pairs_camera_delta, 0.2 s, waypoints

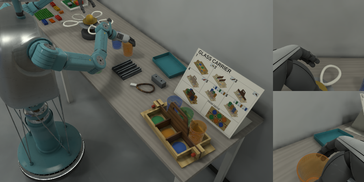R -58 -321 1734, 24 18 96, 92 27 -28, 71, tips 15 4 125, 21 90 126, 4 90 125. L -327 -568 1805, 54 79 30, -53 59 -61, 91, tips 15 6 124, 21 -99 126, 4 -100 125. Base. Camera 1086, 1 -72 -70

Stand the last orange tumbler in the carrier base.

R: position x=+7 y=-6 z=-35 rotation rx=+0.0 ry=+0.7 rz=+0.7 grip=-15 thumb thumb_x=+1 thumb_y=+12 thumb_z=+0 index index_x=+0 index_y=-7 index_z=+0 middle middle_x=+0 middle_y=-2 middle_z=+0 | L: position x=+0 y=+0 z=+0 grip=-1 thumb thumb_x=+0 thumb_y=+0 thumb_z=+0 index index_x=+0 index_y=-1 index_z=+0 middle middle_x=+0 middle_y=+0 middle_z=+0
